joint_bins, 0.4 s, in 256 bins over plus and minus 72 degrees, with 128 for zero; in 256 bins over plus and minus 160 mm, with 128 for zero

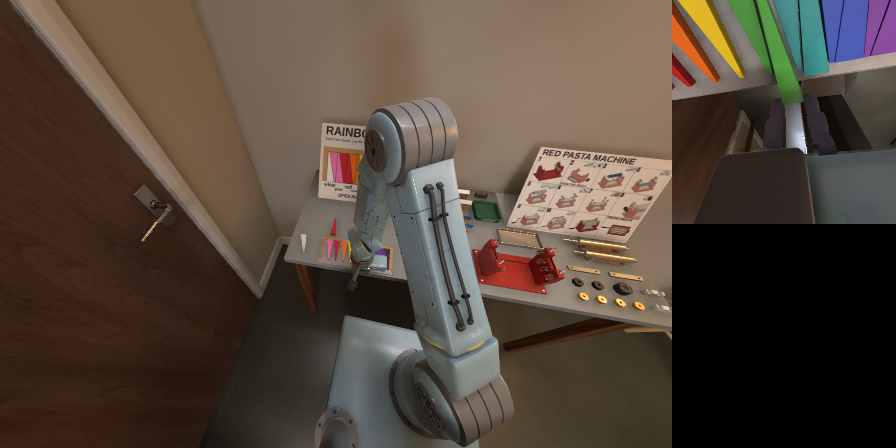R joints -35 40 0 137 5 4 24, 344 195 31, 0 0 -100, 7 -100 0, 20. Torso joints 526. Camera 12 200 724, 58 13 -80, 22 -98 0

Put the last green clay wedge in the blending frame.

130 131 128 121 126 132 126 2 128
